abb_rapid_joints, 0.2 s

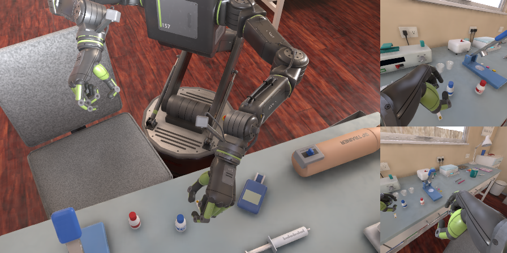R joints 107 13 -83 72 -112 61 -94, 635 70 185, 19 55 -81, 98 -17 11, 21, tips 17 22 106, 16 73 108, 6 44 74, -10 41 66, -22 40 59. L joints 91 47 -85 61 72 -37 67, 742 342 59, 46 -47 -75, -82 -55 -15, 14, tips 17 -27 106, 17 -67 108, 6 -44 74, -10 -40 66, -22 -39 60. Torso joints 173. Camera 1031 474 720, -59 -27 -76, -41 91 -1
T_ROB_R: MoveAbsJ [106.7,13.0,-83.1,71.8,-111.5,61.1,-93.7], vmax, fine, tool0;
T_ROB_R: g_MoveTo 21.4;
T_ROB_R: Set_thumb [16.7,21.7,106.2];
T_ROB_R: Set_index [16.5,72.7,108.1];
T_ROB_R: Set_middle [6.1,43.5,74.1];
T_ROB_R: Set_ring [-9.8,40.7,66.3];
T_ROB_R: Set_little [-21.8,39.6,59.1];
T_ROB_L: MoveAbsJ [91.0,46.8,-85.5,61.0,71.7,-37.0,67.0], vmax, fine, tool0;
T_ROB_L: g_MoveTo 13.8;
T_ROB_L: Set_thumb [17.1,-26.6,106.5];
T_ROB_L: Set_index [17.2,-67.4,107.9];
T_ROB_L: Set_middle [6.1,-43.6,73.9];
T_ROB_L: Set_ring [-10.1,-40.3,66.2];
T_ROB_L: Set_little [-21.6,-38.7,59.6];
Set_torso [173.1];

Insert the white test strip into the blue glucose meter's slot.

T_ROB_R: Set_thumb [16.5,20.7,105.9];
T_ROB_R: Set_index [16.3,72.6,108.0];
T_ROB_R: Set_middle [6.1,43.5,74.0];
T_ROB_R: Set_ring [-9.8,40.7,66.4];
T_ROB_R: Set_little [-21.4,39.5,58.4];
T_ROB_L: MoveAbsJ [91.7,45.7,-82.8,55.4,85.8,-41.5,38.0], vmax, fine, tool0;
T_ROB_L: g_MoveTo 8.9;
T_ROB_L: Set_thumb [17.1,-30.6,106.5];
T_ROB_L: Set_index [17.2,-63.3,107.9];
T_ROB_L: Set_middle [6.1,-43.6,74.1];
T_ROB_L: Set_ring [-9.1,-40.3,66.2];
T_ROB_L: Set_little [-21.3,-38.6,59.7];
